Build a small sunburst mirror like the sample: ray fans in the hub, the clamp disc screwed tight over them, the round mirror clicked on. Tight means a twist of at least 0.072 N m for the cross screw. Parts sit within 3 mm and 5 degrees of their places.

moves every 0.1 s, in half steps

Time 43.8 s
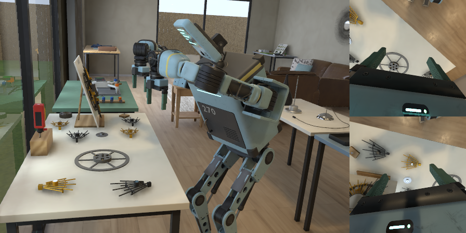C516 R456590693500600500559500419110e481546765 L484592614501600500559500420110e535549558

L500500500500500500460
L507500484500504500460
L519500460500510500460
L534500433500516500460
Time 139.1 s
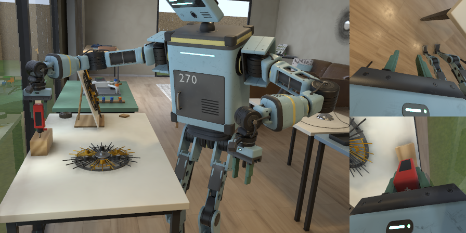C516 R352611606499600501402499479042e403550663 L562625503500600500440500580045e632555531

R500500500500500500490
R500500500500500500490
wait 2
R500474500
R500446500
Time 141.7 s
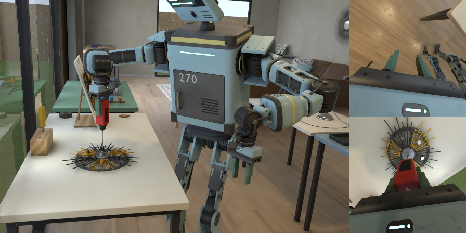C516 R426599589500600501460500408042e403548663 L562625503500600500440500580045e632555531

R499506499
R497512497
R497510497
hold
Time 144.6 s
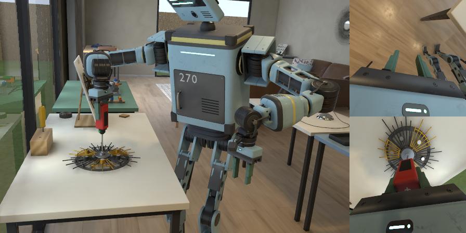C516 R425603589500600501459501409042e404550663 L562625503500600500440500580045e632555531

hold
R500514500
hold
hold
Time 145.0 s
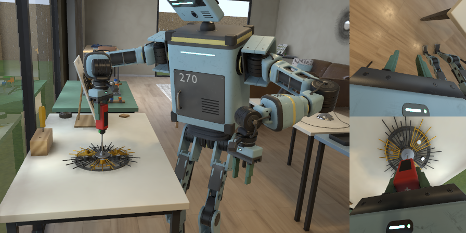C516 R425603589500600501458501409042e404550662 L562625503500600500440500580045e632555531

R500514503499502499500
hold
hold
R500512500
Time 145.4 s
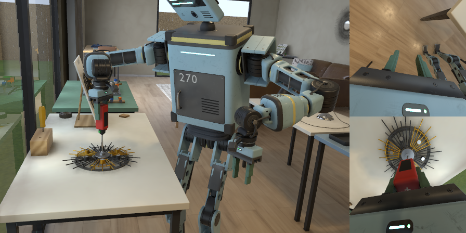C516 R425604589500600501458501409042e404550663 L562625503500600500440500580045e632555531

hold
R500514500500502500500
R499498499500500500500
hold
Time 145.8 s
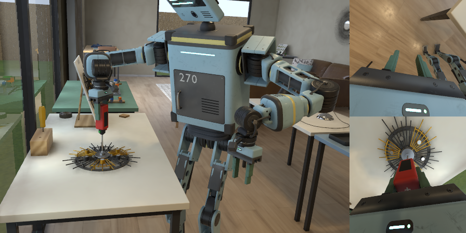C516 R425604589500600501460501409042e404550663 L562625503500600500440500580045e632555531

hold
hold
hold
R494472503500504500500
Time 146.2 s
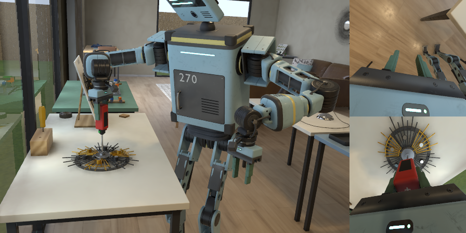C516 R425604589500600501458501409042e404550663 L562625503500600500440500580045e632554531

R485446505500508500500
R456432511500518500500
R425440520500526500500
R401450524500534500500
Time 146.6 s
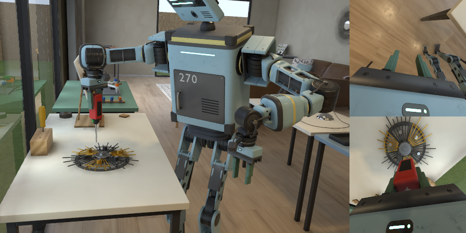C516 R416591591500600501447501415042e403545667 L562625503500600500440500580045e632554531

R390462525500538500500
R387472525500540500500
R386476526500542503500
R387478528500544503500
